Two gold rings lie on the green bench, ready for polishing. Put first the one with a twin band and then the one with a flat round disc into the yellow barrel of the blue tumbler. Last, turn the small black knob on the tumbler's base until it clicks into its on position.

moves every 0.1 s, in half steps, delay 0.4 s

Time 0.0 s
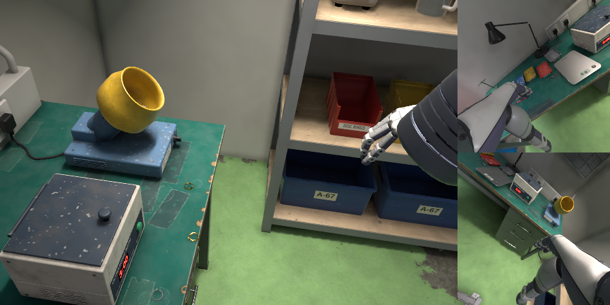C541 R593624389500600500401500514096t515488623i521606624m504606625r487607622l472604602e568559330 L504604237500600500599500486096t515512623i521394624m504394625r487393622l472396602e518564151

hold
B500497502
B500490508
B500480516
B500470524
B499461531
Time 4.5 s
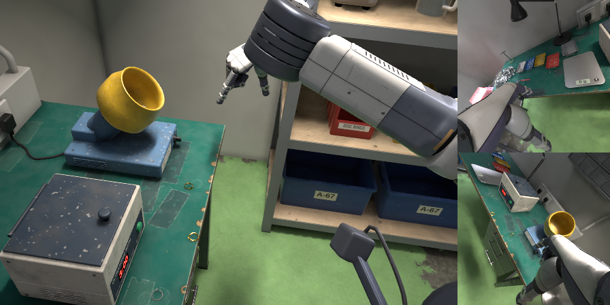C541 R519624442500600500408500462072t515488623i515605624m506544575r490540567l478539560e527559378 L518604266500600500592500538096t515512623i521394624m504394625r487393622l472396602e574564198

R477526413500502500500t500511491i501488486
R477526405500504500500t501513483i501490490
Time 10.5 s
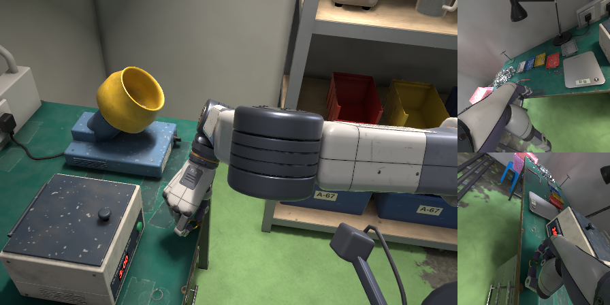C541 R494659372500600500446500416007t518531606i518562608m507544565r490541558l478541552e519569329 L518604266500600500592500538096t515512623i521394624m504394625r487393622l472396602e574564198

R507460550500534500500
R508456554500536500500
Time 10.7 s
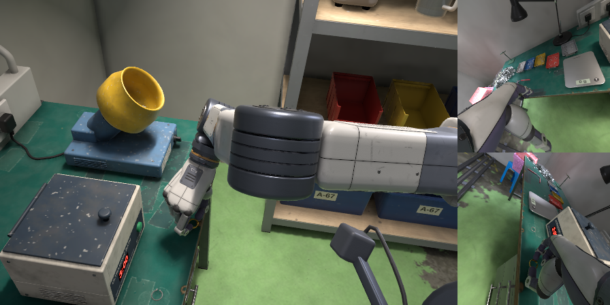C541 R494659373500600500445500416007t518531606i518562608m507545565r490541558l478541552e519569329 L518604266500600500592500538096t515512623i521394624m504394625r487393622l472396602e574564198

R508456556500536500500
R509456558500538500500
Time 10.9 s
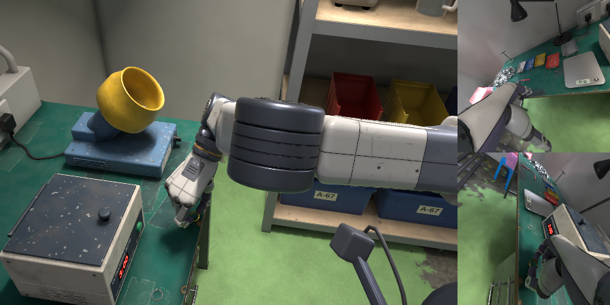C541 R494656376500600500438500421007t518531606i518562608m507545565r490542557l478541552e519567331 L518604266500600500592500538096t515512623i521394624m504394625r487393622l472396602e574564198

R506456556500538500500
R506456556500536500500
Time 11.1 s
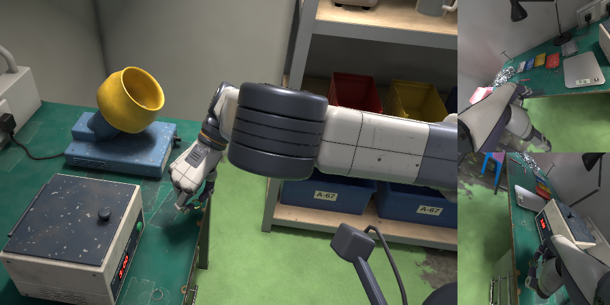C541 R495652382500600500429500430007t518531606i518562608m507545565r490542557l478541552e520564333 L518604266500600500592500538096t515512623i521394624m504394625r487393622l472396602e574564198

R508456556500536500500
R508456556500538500500
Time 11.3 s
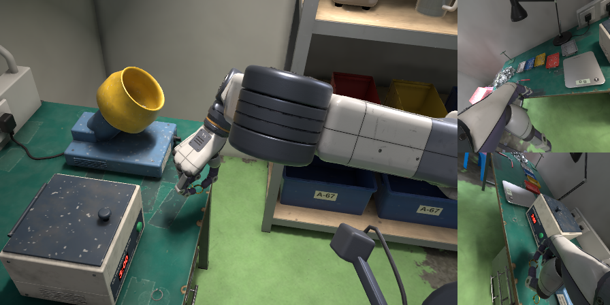C541 R496647388500600500420500440007t518531606i518562608m507545565r490542557l478541552e520561336 L518604266500600500592500538096t515512623i521394624m504394625r487393622l472396602e574564198

R506456556500538500500
R506456556500536498500
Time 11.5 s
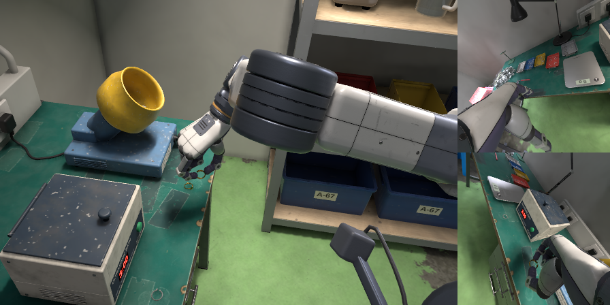C541 R497642394499600500412499452007t518531606i518562608m507545565r490542557l478541552e521558338 L518604266500600500592500538096t515512623i521394624m504394625r487393622l472396602e574564198

R505454558502536498500
R496456558502536500500
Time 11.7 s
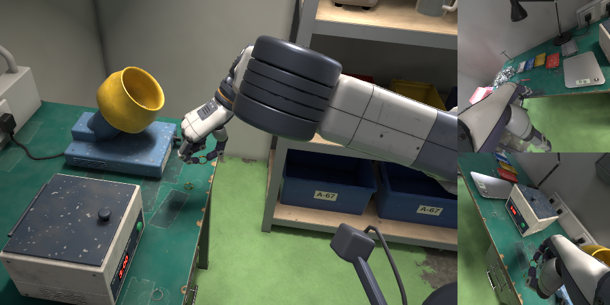C541 R498637400499600500407499464007t518531606i518562608m507545565r490542557l478541552e522556340 L518604266500600500592500538096t515512623i521394624m504394625r487393622l472396602e574564198

R475460563502534500500
R451466566500528500500
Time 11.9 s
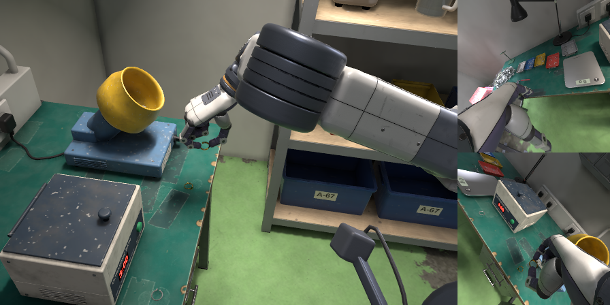C541 R498633406499600499403499477007t518531606i518562608m507545565r490542557l478541552e523553342 L518604266500600500592500538096t515512623i521394624m504394625r487393622l472396602e574564198

R430478563500518500500
R416490555500510500500
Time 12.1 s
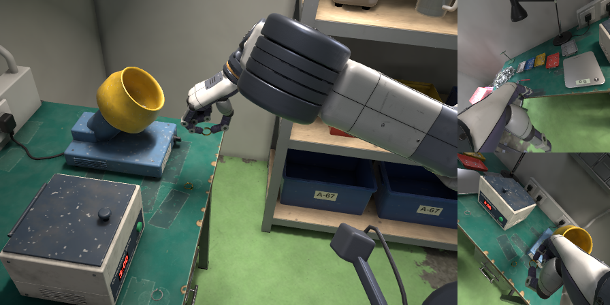C541 R499628412500600499400500491007t518531606i518562608m507545565r490542557l478541552e523552343 L518604266500600500592500538096t515512623i521394624m504394625r487393622l472396602e574564198

R415500543
R421508534
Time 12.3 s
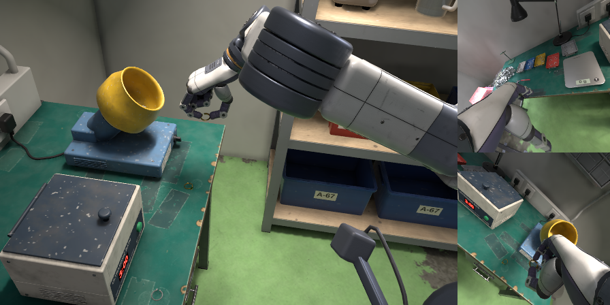C541 R497623418500600500400500504007t518531606i518562608m507545565r490542557l478541552e523551345 L518604266500600500592500538096t515512623i521394624m504394625r487393622l472396602e574564198

R433522523
R444532514
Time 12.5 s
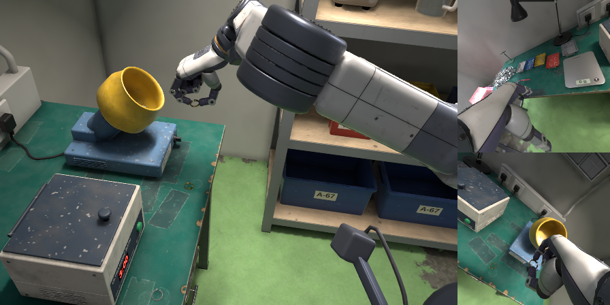C541 R490620425500600499401500511007t518531606i518562608m507545565r490542557l478541552e523552349 L518604266500600500592500538096t515512623i521394624m504394625r487393622l472396602e574564198

R459534507
R472526502t500501499
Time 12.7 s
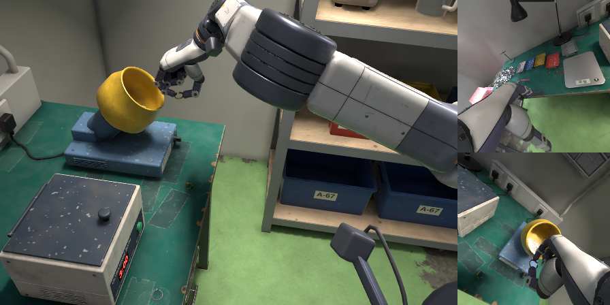C541 R481620430501600499401501513007t518531606i518562608m507545565r490542557l478541552e522555354 L518604266500600500592500538096t515512623i521394624m504394625r487393622l472396602e574564198

R486514501t500501500i500499500
Rt500499500i500501500
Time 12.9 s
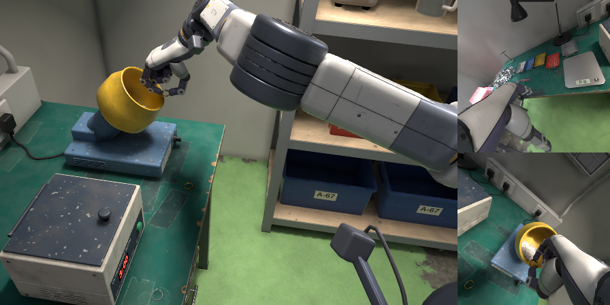C541 R473622433501600499401501513007t518531606i518562608m507545565r490542557l478541552e521559358 L518604266500600500592500538096t515512623i521394624m504394625r487393622l472396602e574564198

Rt500497500i500503500
Rt499494500i499506500
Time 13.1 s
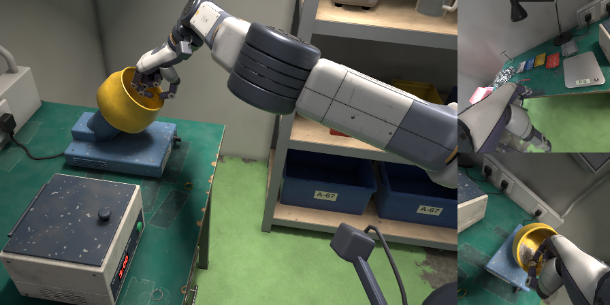C541 R469626434501600499401501513007t518531606i518562608m507545565r490542557l478541552e520562360 L518604266500600500592500538096t515512623i521394624m504394625r487393622l472396602e574564198

Rt499494501i499507500m500499504r500499504l500499502
Rt499496500m500500506l501497503
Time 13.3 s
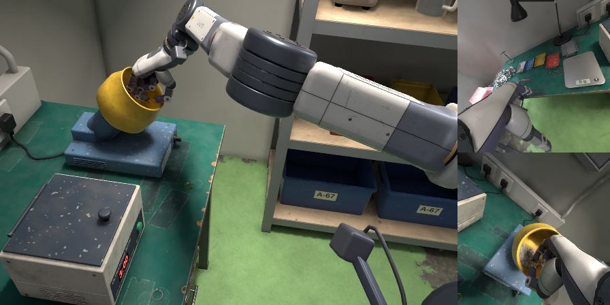C541 R467627434501600499401501513007t518531606i518562608m507545565r490542557l478541552e520564361 L518604266500600500592500538096t515512623i521394624m504394625r487393622l472396602e574564198

Rm500500506l501498504
Rm500500505r500500502l501498503
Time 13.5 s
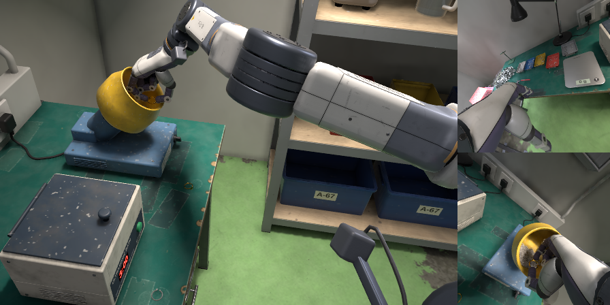C541 R467627434500600499401500513009t518530606i518563608m507545565r490542557l478541552e520564361 L518604266500600500592500538096t515512623i521394624m504394625r487393622l472396602e574564198

Rm500499504r500500502l500500502
Rr500500502l500500502
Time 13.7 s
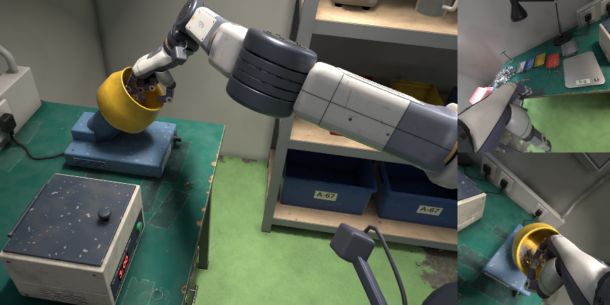C541 R467627434500600499401500513015t517526607i517567608m507544565r490542558l478541553e520564361 L518604266500600500592500538096t515512623i521394624m504394625r487393622l472396602e574564198

Rr500500502
Rr500500502l501500502
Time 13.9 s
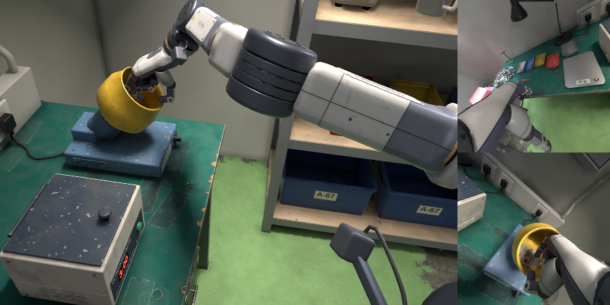C541 R467627434500600499401500513018t517524607i517570608m507544570r490541561l479539555e520564361 L518604266500600500592500538096t515512623i521394624m504394625r487393622l472396602e574564198

Rr500500502
hold
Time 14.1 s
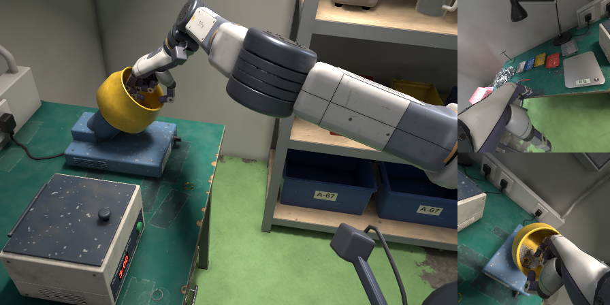C541 R467627434500600499401500513018t517524606i517570608m507544573r490541562l479538557e520564361 L518604266500600500592500538096t515512623i521394624m504394625r487393622l472396602e574564198

hold
hold
Rr500499501
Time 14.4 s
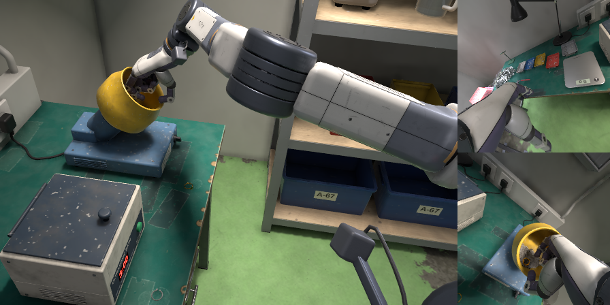C541 R467627434500600499401500513017t517524606i517570608m507543574r490541564l479539558e520564361 L518604266500600500592500538096t515512623i521394624m504394625r487393622l472396602e574564198

hold
hold
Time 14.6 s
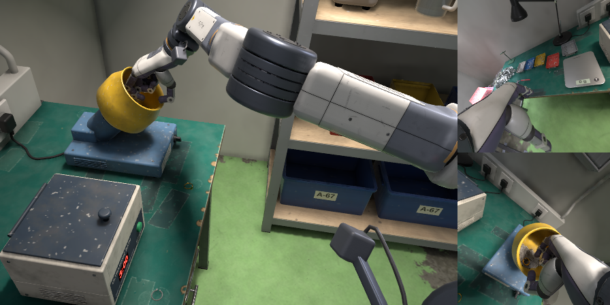C541 R467627434500600499401500513017t517524606i517570608m507543574r490541565l479539559e520564361 L518604266500600500592500538096t515512623i521394624m504394625r487393622l472396602e574564198

hold
hold
R518484496
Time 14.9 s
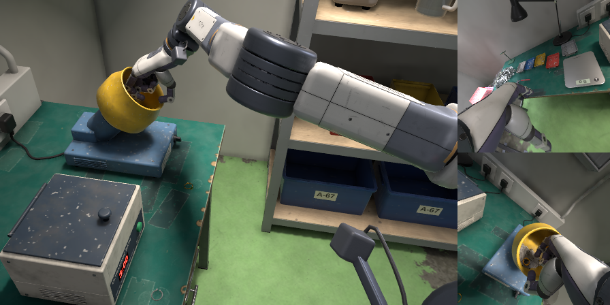C541 R467627434500600499401500513017t517524606i517570608m507543574r490540566l479539559e520564361 L518604266500600500592500538096t515512623i521394624m504394625r487393622l472396602e574564198

R538470494
R560464485
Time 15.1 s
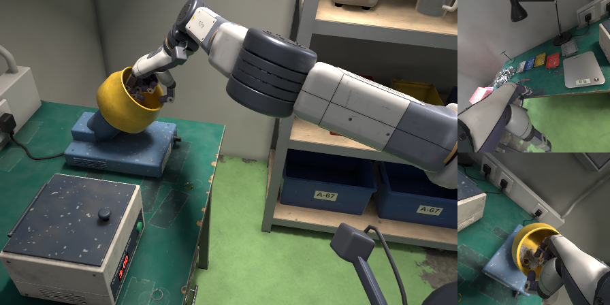C541 R467627434500600499401500513017t517524606i517570608m507543574r490540566l479539559e520564361 L518604266500600500592500538096t515512623i521394624m504394625r487393622l472396602e574564198

R577474477
R586500463
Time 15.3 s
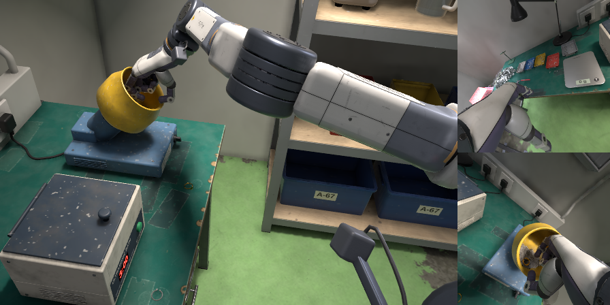C541 R467627434500600499401500513017t517524606i517570608m507543574r490540566l479539559e520564361 L518604266500600500592500538096t515512623i521394624m504394625r487393622l472396602e574564198

R583530451500500500500
R561558444
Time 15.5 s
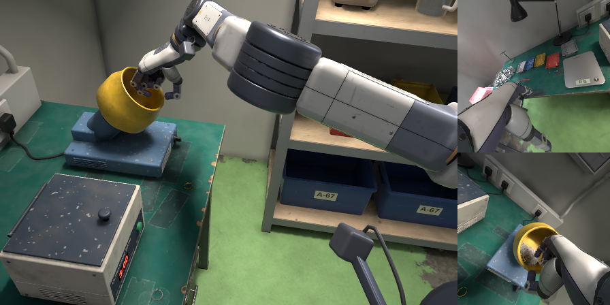C541 R472624433500600500401500513017t517524606i517570608m507543574r490540566l479539559e521561359 L518604266500600500592500538096t515512623i521394624m504394625r487393622l472396602e574564198

R538578438e491522451
R517590437e488538454
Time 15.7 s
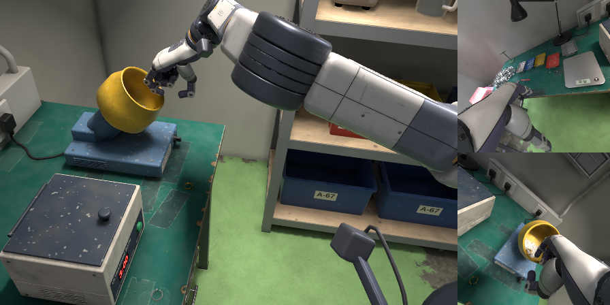C541 R481621431500600500401500513017t517524606i517570608m507543574r490540566l479539559e522556355 L518604266500600500592500538096t515512623i521394624m504394625r487393622l472396602e574564198

R504594442
R496598452
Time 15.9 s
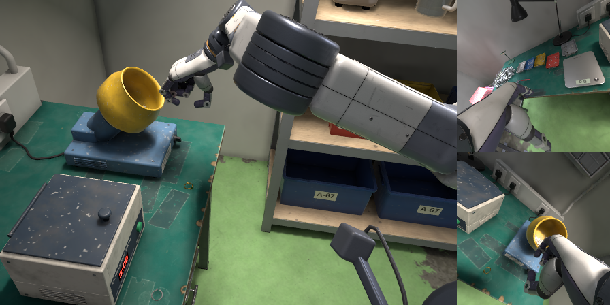C541 R489625425499600500401499513017t517524606i517570608m507543574r490540566l479539559e522554350 L518604266500600500592500538096t515512623i521394624m504394625r487393622l472396602e574564198

R493594467
R494580481
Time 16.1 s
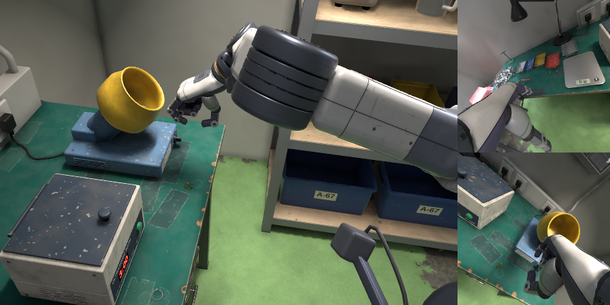C541 R492634418499600500401499513017t517524606i517570608m507543574r490540566l479539559e521556345 L518604266500600500592500538096t515512623i521394624m504394625r487393622l472396602e574564198

R494558491
R498530498
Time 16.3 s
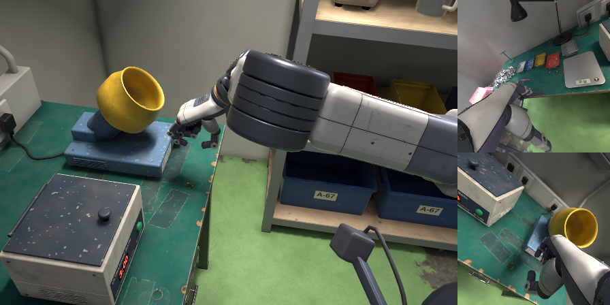C541 R492644412500600500401500513017t517524606i517570608m507543574r490540566l479539559e520561341 L518604266500600500592500538096t515512623i521394624m504394625r487393622l472396602e574564198

R500510500
hold
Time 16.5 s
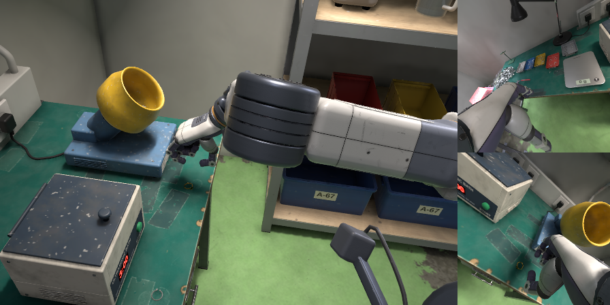C541 R492654409500600500401500513017t517524606i517570608m507543574r490540566l479539559e519566339 L518604266500600500592500538096t515512623i521394624m504394625r487393622l472396602e574564198

hold
hold
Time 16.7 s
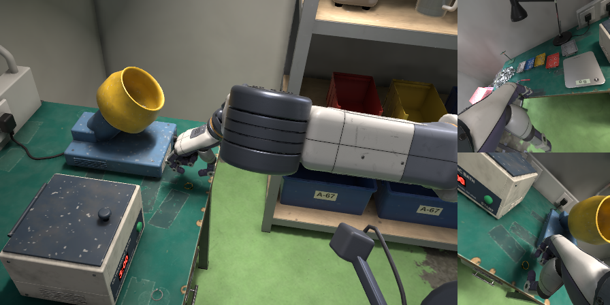C541 R491660409500600500401500513018t517524606i517570608m507543574r490540566l479539559e518570340 L518604266500600500592500538096t515512623i521394624m504394625r487393622l472396602e574564198

hold
hold
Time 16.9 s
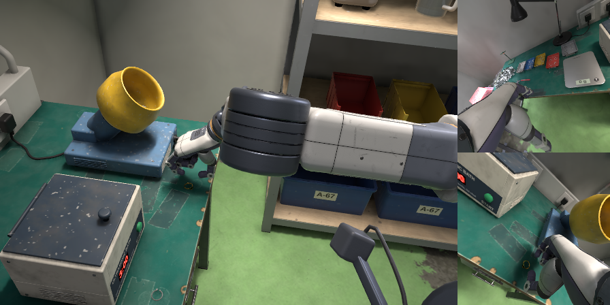C541 R491660409500600500401500513017t517524606i517570608m507543574r490540566l479539559e518571340 L518604266500600500592500538096t515512623i521394624m504394625r487393622l472396602e574564198

R494514499502502500500
R490528500
R488538501
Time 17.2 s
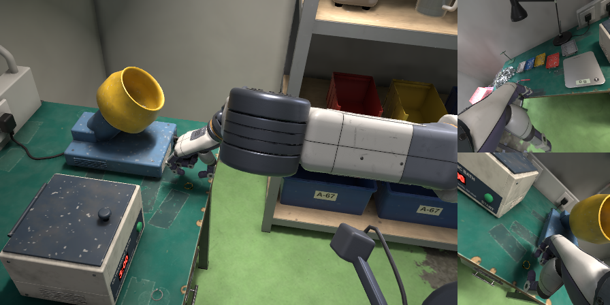C541 R491660409500600500401500513017t517524606i517570608m507543574r490540566l479539559e518571340 L518604266500600500592500538096t515512623i521394624m504394625r487393622l472396602e574564198

R492538502500502500500
R496530501
